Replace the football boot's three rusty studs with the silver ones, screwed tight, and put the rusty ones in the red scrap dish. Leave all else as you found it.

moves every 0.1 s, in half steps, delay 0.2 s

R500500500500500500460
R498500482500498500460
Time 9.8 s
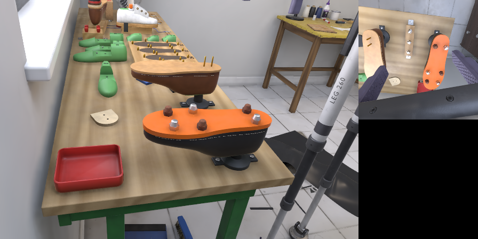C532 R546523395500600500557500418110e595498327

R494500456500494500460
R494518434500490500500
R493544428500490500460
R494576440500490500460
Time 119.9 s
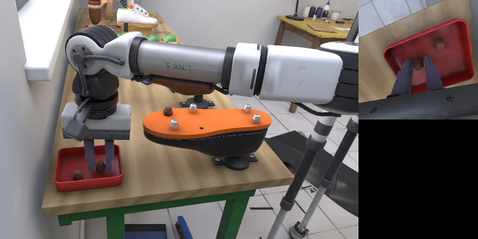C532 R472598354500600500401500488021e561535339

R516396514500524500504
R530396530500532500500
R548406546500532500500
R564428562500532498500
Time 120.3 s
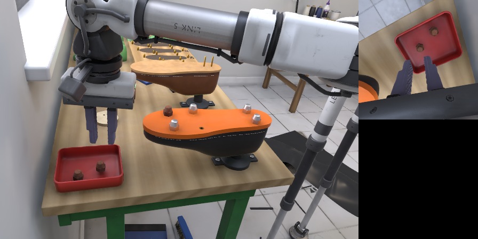C532 R474580355500600500400500499021e562527339

R576450571500532498500e539470473
R583474578500534498500
R585488582502534500500
R587498584502532498500
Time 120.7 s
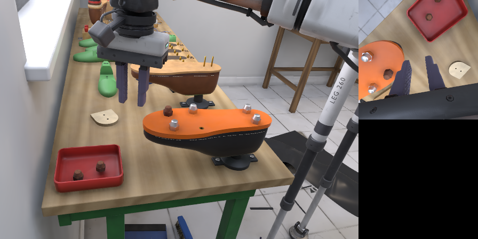C532 R487566368500600499402500521025e569518335

R587508584502532498500
R585524582502532498500
R581540578502534498500
R571562568502534500500
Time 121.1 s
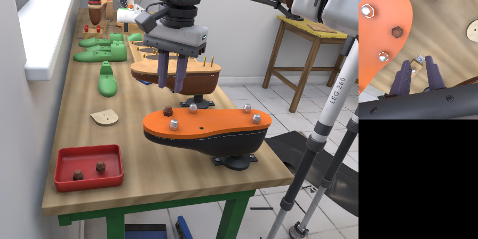C532 R504566384500600499410500543025e575515331

R557580553500532500500e495542489
R535584534500532498500
R516572518502530498500
R505542505502520500500
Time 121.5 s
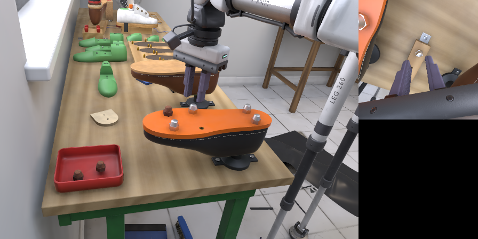C532 R517579396499600499422500562025e576519328

R502516502
hold
hold
hold
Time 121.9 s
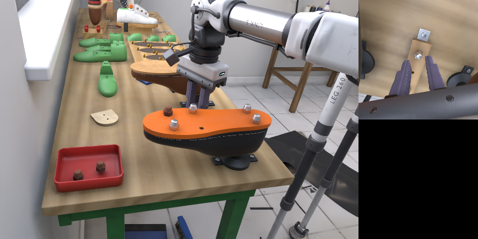C532 R518586398500600500430500571025e575525327

R500520500
R498540500
R498548500
R500538500500498500500
R502526500
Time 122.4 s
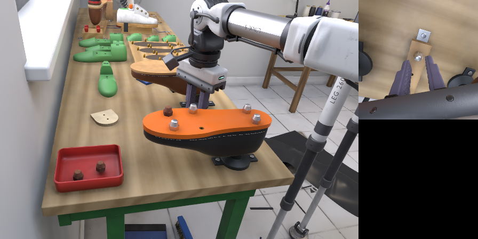C532 R518590398500600500430500571025e575527327

R500516500
hold
hold
R500500500
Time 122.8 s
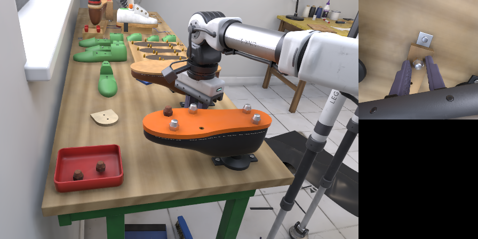C532 R518596398500600500429500570025e574529327

R500500500500500500482
hold
hold
hold
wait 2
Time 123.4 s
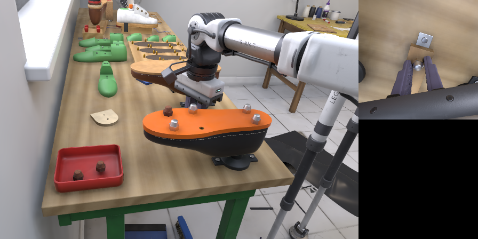C532 R518596398500600500429500570016e574530327

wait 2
R500480500
R500456498
R500426498
R499408494500498500500
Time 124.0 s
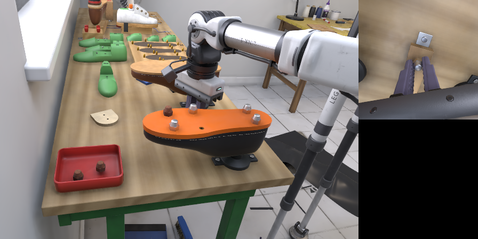C532 R518594398500600500429500570015e574529327

R500394484500484500500
R500394470500470498500
R499404448500460498500e537456489
R499424426500458500500
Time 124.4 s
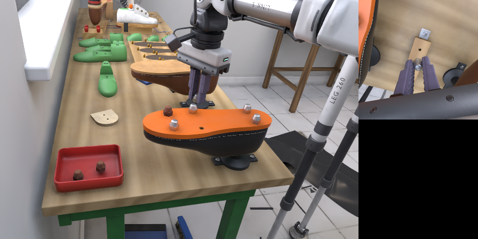C532 R518575395499600500424500565015e577520328

R499454401500458500500
R500480389500458500500
R499498385500458500500
R500506387498458500500
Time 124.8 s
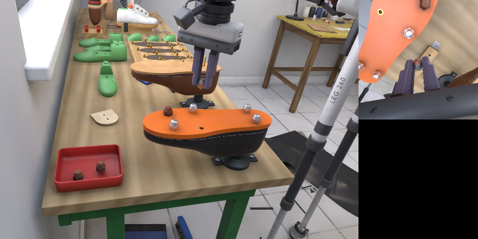C532 R518562380500600500409500542015e586513324

R501514411498458500500
R501518441500462500500
R500514472500476500500
hold
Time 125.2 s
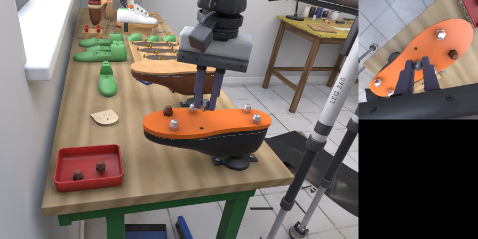C532 R518563360500600500401500513015e597513318

hold
hold
R498500502500500500500
hold
R500510502
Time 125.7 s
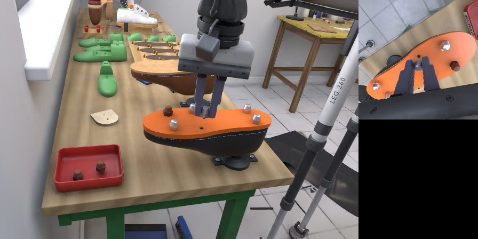C532 R518565357500600500400500506015e599513318

R500530502
R500540502e495522495
R500534502e495520495
R500518502500524500500e497520494
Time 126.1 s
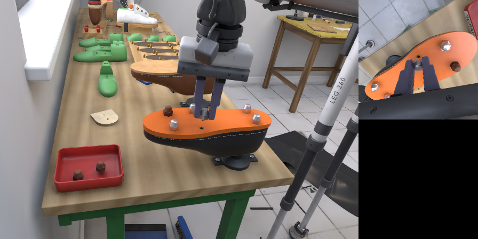C532 R518567358500600500400500506015e598514317

R500506500500568500500
R500506500500606500500
R500506500500620500500
R500506500500622500500
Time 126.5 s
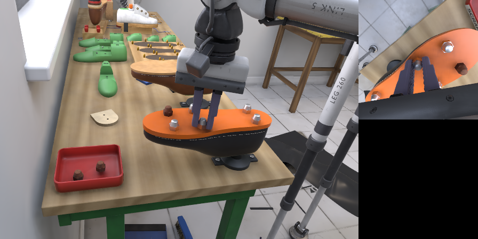C532 R518571358500600500403500525015e597518316

R500506500500622498500
R500506500500624498500
R500506500500624500500e493534495
R500506500500624500500
